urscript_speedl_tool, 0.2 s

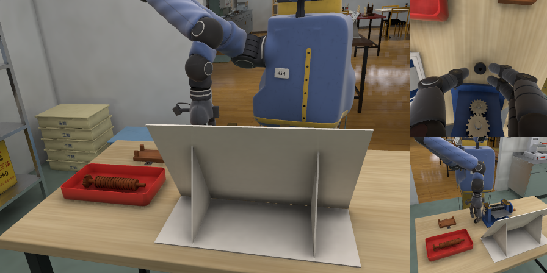R -31 439 933, -1 100 -1, 25 1 97, 40, tips 0 -32 176, 15 31 178, -15 31 178. Camera 492, -3 38 93, 100 7 0

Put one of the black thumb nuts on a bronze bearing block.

speedl(in_tool([0.003, 0.004, 0.062, 0.00, 0.00, 0.00]), a=5)
rq_move(188)
set_thumb([0.000, 0.000, 0.000])
set_index([0.000, 0.000, 0.000])
set_middle([0.000, 0.000, 0.000])
